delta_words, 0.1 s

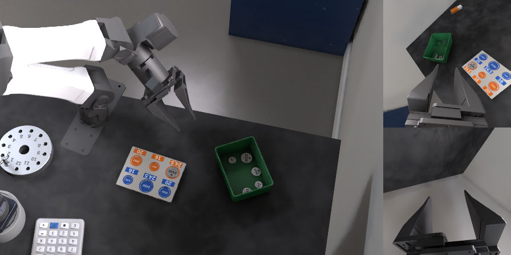R -262 1153 61, 76 55 -34, 65 -60 47, 75. L -22 1156 618, 60 60 -54, -80 44 -40, 38. Camera 1269, 0 89 46, 100 1 0

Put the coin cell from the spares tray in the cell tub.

L up 1 near 12 tipaway 5 cw 13 tipright 1
